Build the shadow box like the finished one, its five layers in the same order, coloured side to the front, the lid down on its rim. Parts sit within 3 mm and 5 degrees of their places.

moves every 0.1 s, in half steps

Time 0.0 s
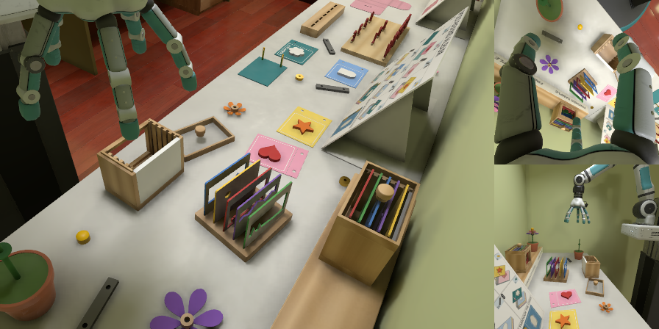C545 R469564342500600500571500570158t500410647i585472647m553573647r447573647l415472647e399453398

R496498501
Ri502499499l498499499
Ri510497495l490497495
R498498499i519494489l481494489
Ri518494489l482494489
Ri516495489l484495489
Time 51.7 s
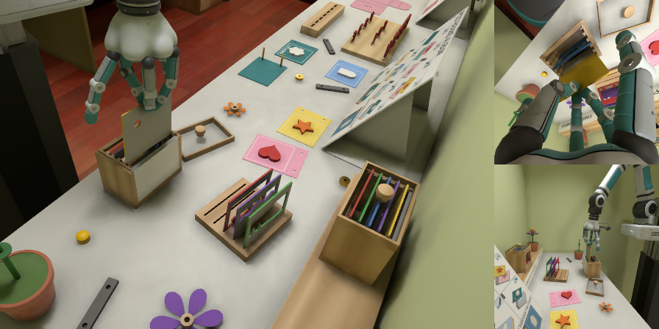C545 R470598378501599490584494446002t500494646i589471645m506508648r494508647l411471645e410455404

R499506504
R498508501
R497508497502500499500
R495508495503500497500
R495506497503500497500
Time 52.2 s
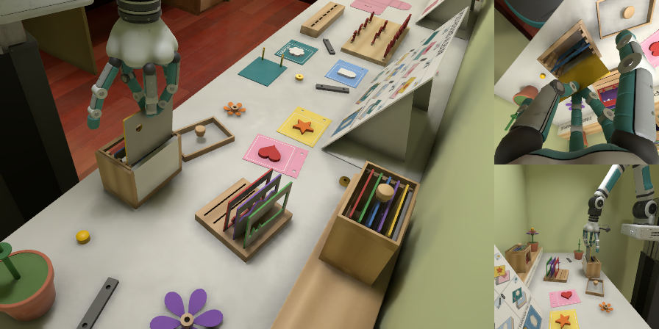C545 R470600378502600491584494446002t500494646i589471645m506508648r494508647l411471645e412456403

R494502498
hold
hold
hold
hold
R497510497504500499500
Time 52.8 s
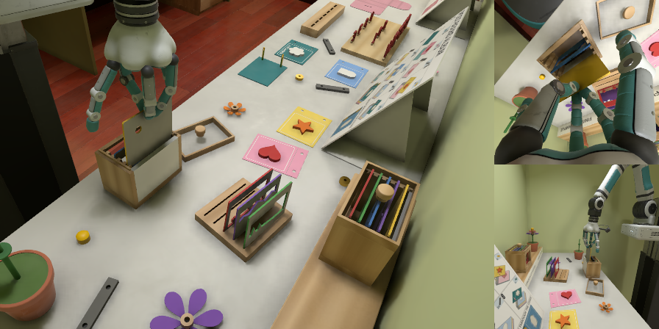C545 R470601378503600492584494446002t500494646i589471645m506508648r494508647l411471645e412456402

R495522495507500496500
R494532492505502495500
R493536494503500497500
R494542498502500499500
R496546501
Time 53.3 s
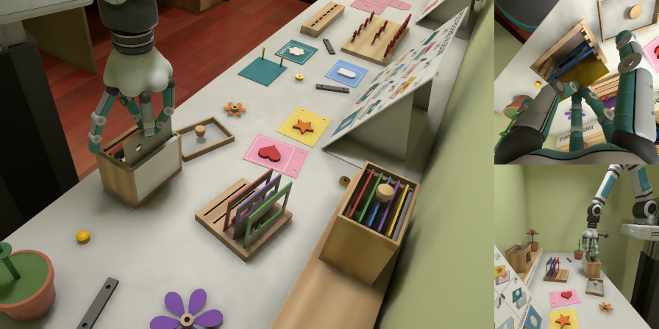C545 R469610376505600496583494445002t500494646i589471645m506508648r494508647l411471645e419460398

R498542499
R498536499
R498524499
R498514501
R498506501
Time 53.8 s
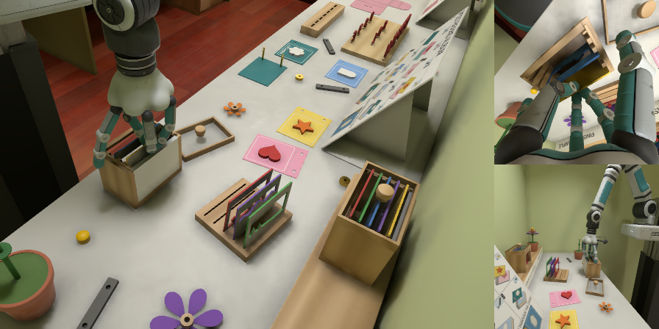C545 R469619376505600497583494445002t500494646i589471645m506508648r494508647l411471645e426464395

hold
hold
Rt500505497m494494496r505495496
Rt500502499m498498499r502498499
Rt500499500m500501500r500501500
hold
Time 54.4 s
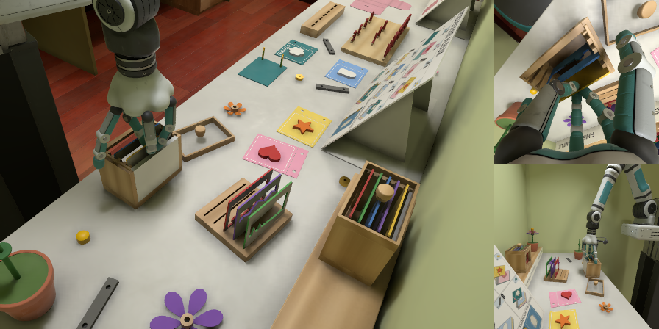C545 R469619376505600497583494445004t500492646i589471645m507509649r493509648l411471645e426465395

Rt500499500m500500499r500500499
Rt500499499m501500499r499500499
Rt500497499i502499499m502502499r498502499l498500499
Rt500495500m502503500r498503500
Ri503499499m502503500l497499499
Ri512496493m500502500r500501500l488496493
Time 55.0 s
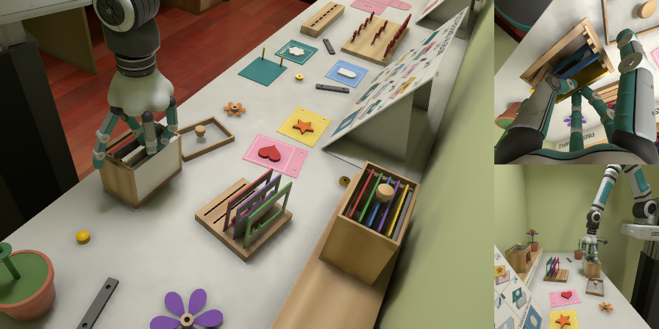C545 R469619376505600497583494445012t500487646i591470645m509512648r491512647l409471644e426465395

Ri513496492l484495491
R498496499i516495489m499500499l485495490
R498494499t500499500i512496491l488496491
R496484499i509497492
R501474498i506498495l497499497
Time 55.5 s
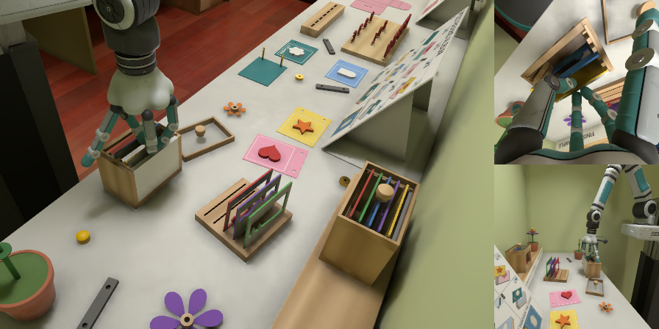C545 R469618376505600497583494445013t500486646i609465632m509512647r492512647l393465634e425464395

R526474488500502500500
R556480477501506502500l497499498
R580490470503508503500
R595498463501508502500
R598502460501508502500l495498496
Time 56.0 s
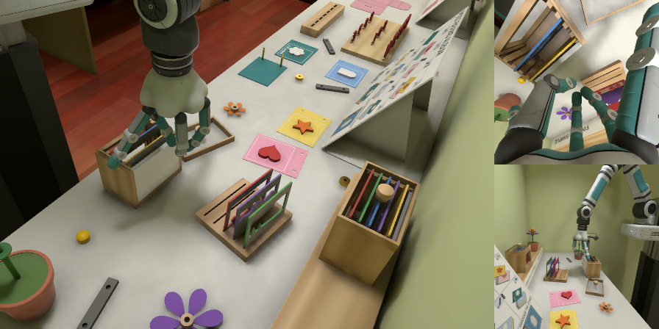C545 R486614370503600498580496441013t500486646i613463629m509512647r492512647l391465632e430468393

R595502461501508502500
R588500465502508501500
R576500470502506501500
R562500475502506501500
R549500480
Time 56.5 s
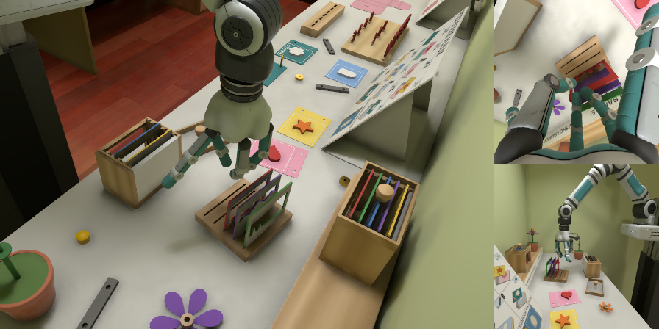C545 R508615362500600499577500436013t500486646i613463629m509512647r492512647l388463630e442480388

R533500486501502498500
R521498491500502500500
R512498495500502500500
R505498497
hold
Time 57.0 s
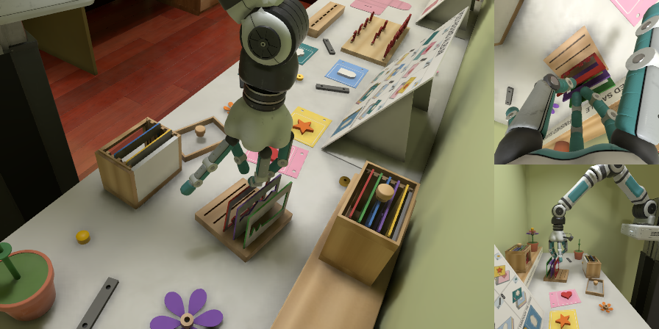C545 R516615358500600500575500434013t500486646i613463629m509512647r492512647l388464630e445484387

hold
hold
hold
hold
R501508498
R503516497
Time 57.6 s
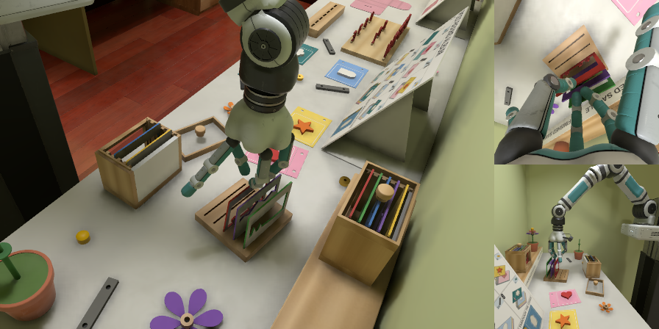C545 R516617358500600500575500434013t500486646i613463629m509512647r492512647l388464630e446485387

R503520497
R501520498498502499500
R498516499
R498512501
hold
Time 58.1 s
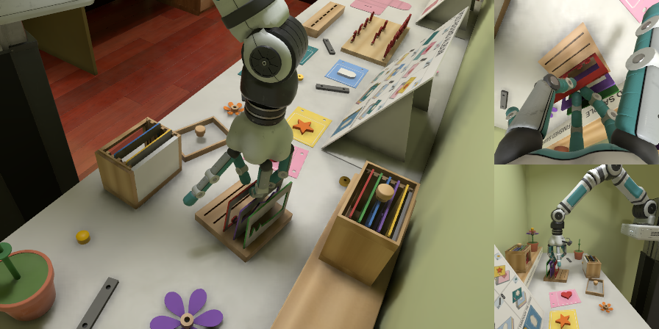C545 R517621358500600499575500433012t500486646i613463629m508511646r492512647l388464630e448488386

R496500499
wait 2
Rt500501500m499499500r501499500
Rt500504500m497497500r503496500
hold
Rt500504500m497496500r503496500
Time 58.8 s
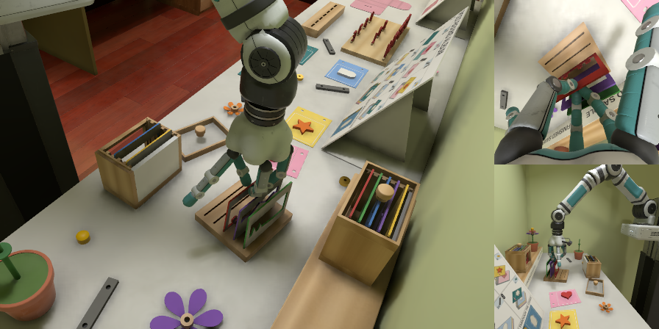C545 R517622358500600499575500433006t500489646i613463629m507509647r493509647l388464630e448488386

Rt500504501m497496500r504495501
Rt500504501m496495501r505494502
Rt500499500m495495502
Rt500503497m496497497r504496495
Rt500506495i497501503m494495493r506493491l502501502
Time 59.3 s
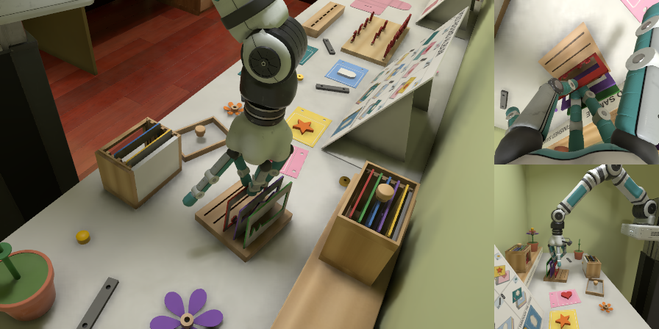C545 R517622358500600499575500433002t500490647i613463629m506506650r494505650l388464630e448488386

Rt500510494i493502506m493494491r507493490l506502505
Ri492502507r507493492l508503507
R498498501t500508496i493502506r507491493l508503506
Rt500507497i494502505m493492494l505502504
Rt500506497i495502504r507491494
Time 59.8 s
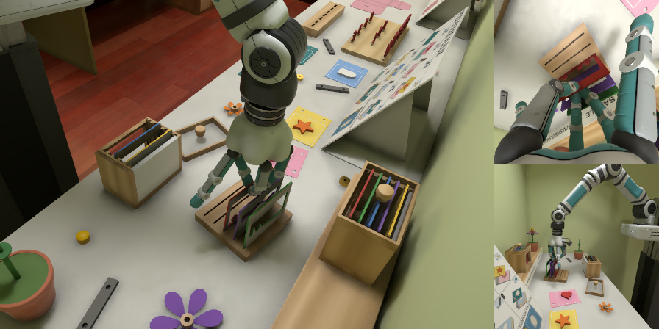C545 R517622358500600499575500433001t500493646i603466637m506507647r494507648l400468640e448489386

R498496499i496502503
R498486499
R494472500
R479460509500498500500i498500501l501500500
R460450516498496499500
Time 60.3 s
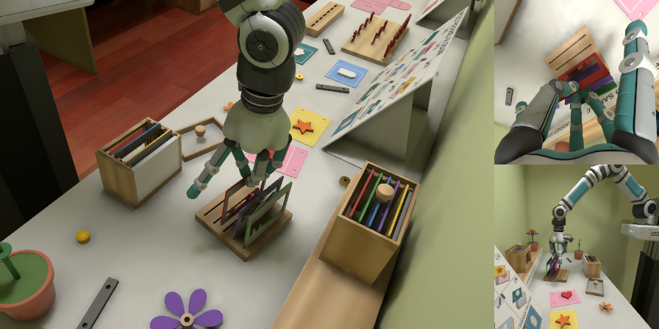C545 R514615359500600499575499434001t500493646i599468640m506507647r494507648l401468641e445485387

R437446529496494499500i497501502
R419446539496494499500
R410450542498494501500
R408454542498492501500
R408454542496492501500
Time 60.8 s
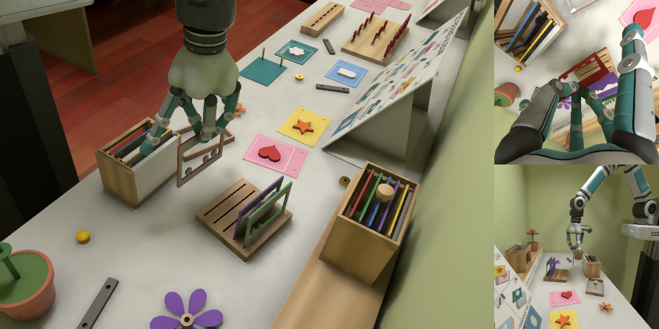C545 R492602370501600495579496439001t500493646i597469642m506507647r494507648l405469643e428466396

R408454542496494501500
R408456542498494501500m492492493r508491493
R408458542498494501500
R415464540498494501500
R424474536498494501500
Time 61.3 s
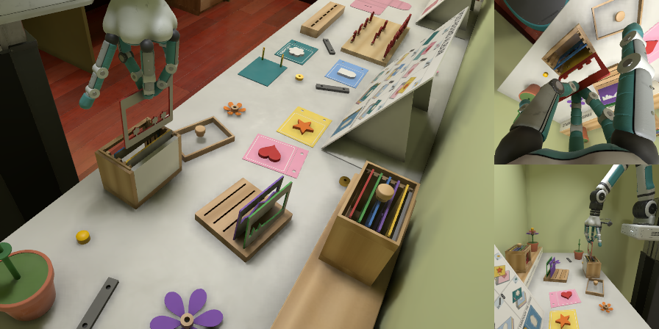C545 R470592380502600492583494444001t500493645i597469642m506507647r494507648l405469643e405453406

R437488529498496501500r507491494
R449500522498496499500
R468510512
R484514506
R493512502499500502500
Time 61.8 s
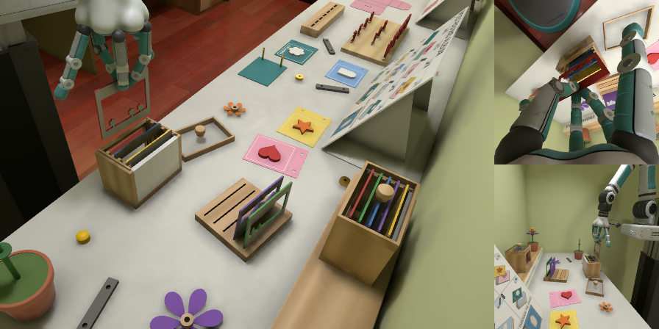C545 R459593385502600490584493447001t500493645i597469642m506507647r494507648l405469643e396451409

R498506499
hold
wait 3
Rm491492493r508491493
hold
hold
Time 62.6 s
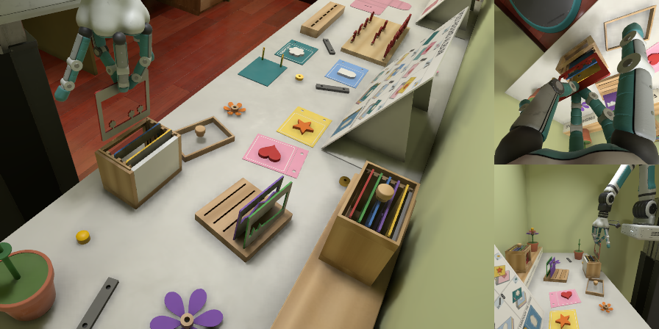C545 R459593385501599490584494447001t500493645i597469642m506508647r494507648l405469643e397451409

R498502499m494492495r507492494
R498506501498500499500
R496510501
R496510501498498499500m493492494r508491493
R498510499
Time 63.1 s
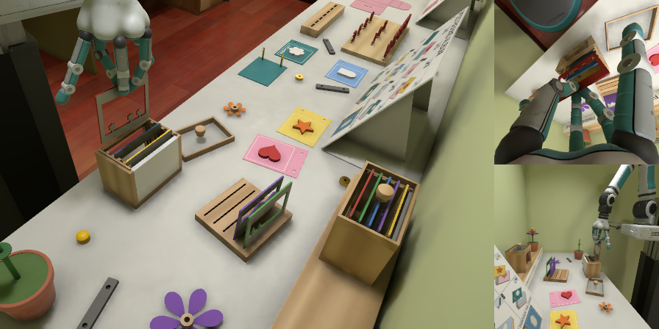C545 R459595385501599489585493447001t500493645i597469642m506507648r494507648l405469643e399451409

R498510499
R498510499
R498508499
R499506502t500505498m492492494r507491494
R499506504
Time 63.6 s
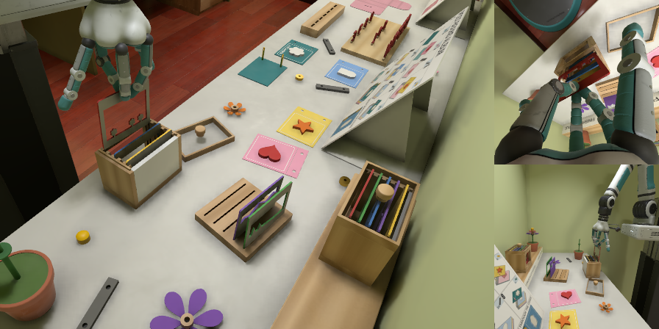C545 R459598386502599489585493447001t500493646i597469642m506507647r494507648l405469643e402452408

R498508501
R498508499t500506497m493492494r508491493
R497508497502500499500
R495508495
R495504497502500499500
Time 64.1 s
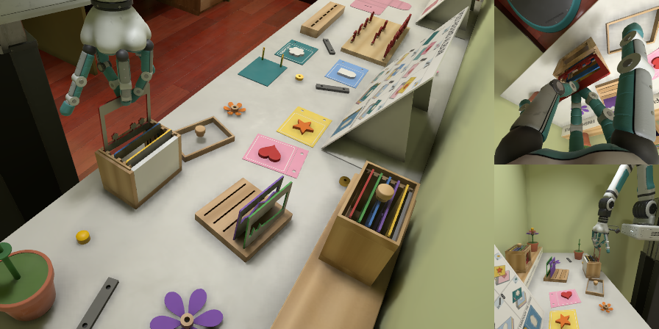C545 R459601385502599490585493447001t500493646i597469642m506507648r494507648l405469643e404453407

hold
R498498499
hold
hold
R495508497505502497500
R494520492509502496500
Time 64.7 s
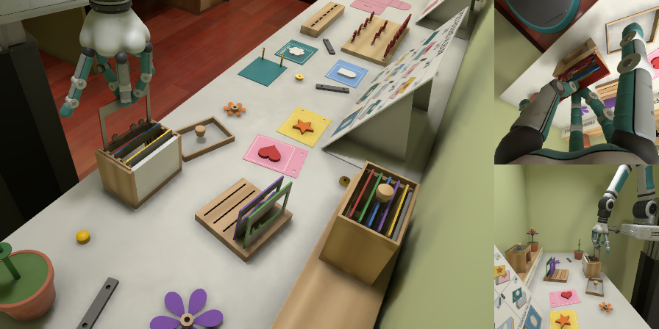C545 R458602385503600492584493447001t500493646i597469642m506507648r494507648l405469643e405453406

R494530490507500496500
R496538493505500495500m492492494r507491494
R496544499
R498546499
R498542499
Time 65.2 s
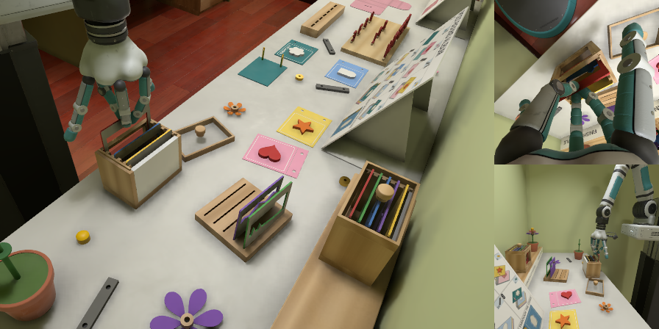C545 R458613384505600496584493446001t500493646i597469642m506507648r494507648l405469643e415457401

R496536499
R496526499
R498516499t499505497m491492493r508491493
hold
R498500501m494492494
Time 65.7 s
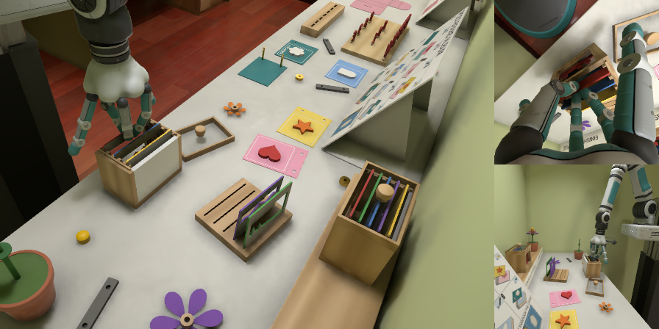C545 R458620384506600496584493446001t500493646i597469642m506507647r494507648l405469643e422461398

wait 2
Rt499504498m495494496r506493495l496499497
Rt500501499m498498498r502498498l499500499
Rt500499500m500501500r499500500l499500500
Rr500501500
Rt500499500m500501500r500501500
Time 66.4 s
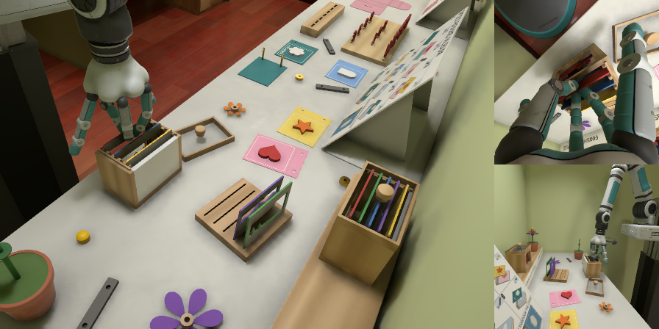C545 R458620384506600496584493446005t500491646i597469642m507509648r493508649l406470644e422461398

Rt500499500m500501500r500501500
Rt500497500i503499498m501502499r498503499l496499498
Rt500495500i507498495m502503499r498504499l492497495
Ri511496492r499503498l488496491
Ri511496491m501502500l492497494
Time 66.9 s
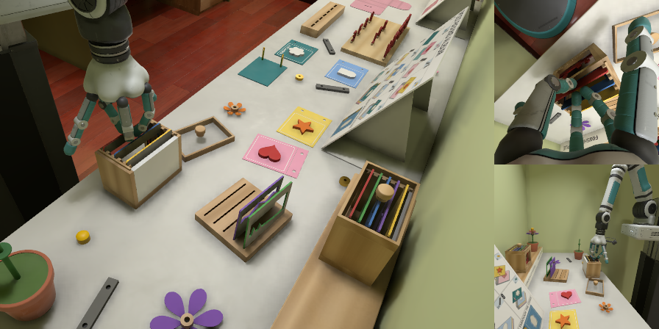C545 R458619384506600496584493446012t500486646i604466637m509511647r491512647l397467638e422461398

Rl493498495
R498496499i506498494l493498494
R498494499l495498496
R496484499i503499497
R501476498l497499497
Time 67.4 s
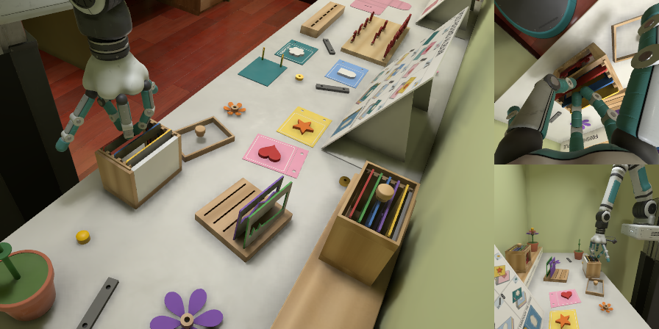C545 R458617384506600496584493446013t500486646i612464630m509512647r491512647l390464631e420460399

R524474488500502500500r500499500
R550480476501504502500
R574490464501504502500
R585496458501506502500l499500499
R588500455501506502500i501500500
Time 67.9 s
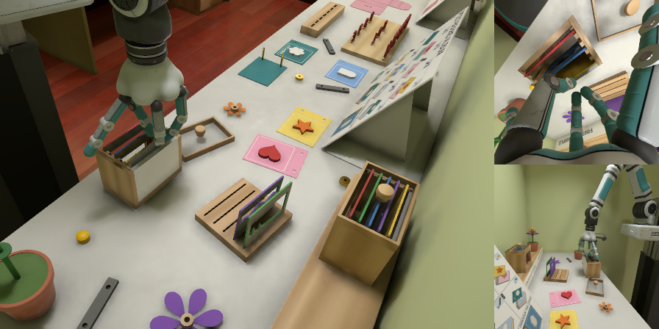C545 R476614376503600497582496443013t500486646i612463629m509512647r491511647l388464630e424463397

R588500455501506502500
R588500457502508501500
R588500457502508501500
R588500457500506500500
R588500457500506500500
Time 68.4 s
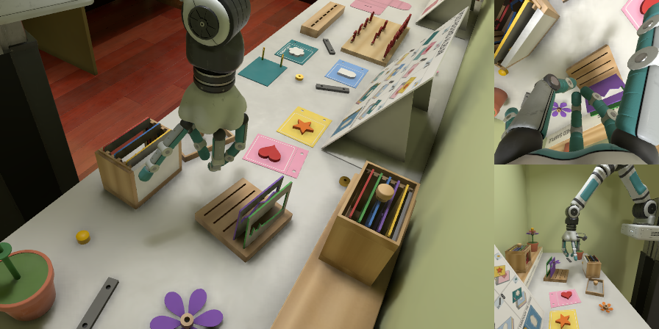C545 R501615364501600498578498437013t500486646i613463629m509512647r491511647l387464629e437474391

R581500461502506501500
R569500465502504501500
R555500471500504500500
R543500478
R531498485500502500500
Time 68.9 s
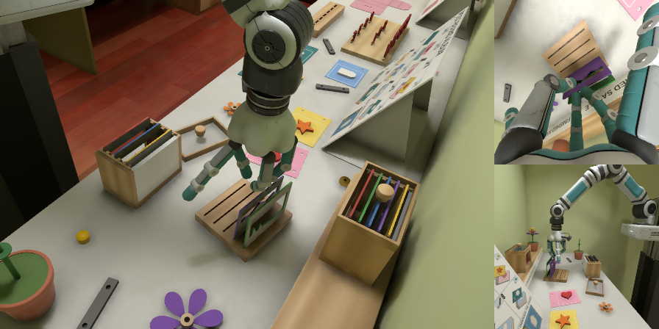C545 R518615356500600500576500434013t500486646i613463629m509512647r491511647l387464629e446486386

R520498489
R510498494
R503498497
R500498500
R498498499
hold
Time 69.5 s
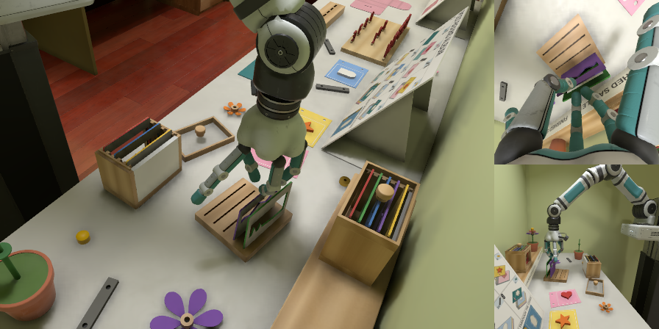C545 R520615354499600500575500434013t500486646i613463629m509512647r491511647l387464629e447488385

hold
hold
R501506498501502498500
R503514497
R503518497
R501518498
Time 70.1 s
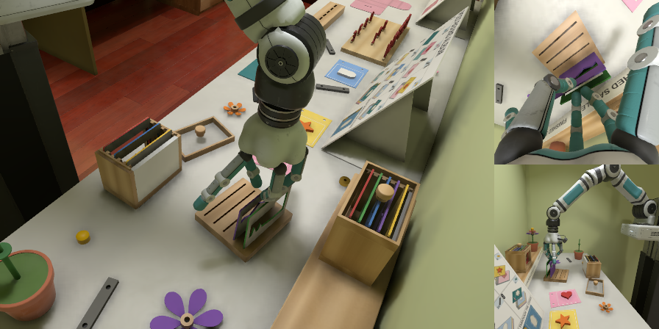C545 R522619354500600500575500433013t500486646i613463629m509512647r491511647l387464629e449490385

R498516499
R498512499
hold
hold
hold
Rt500503500m497497500r502498500
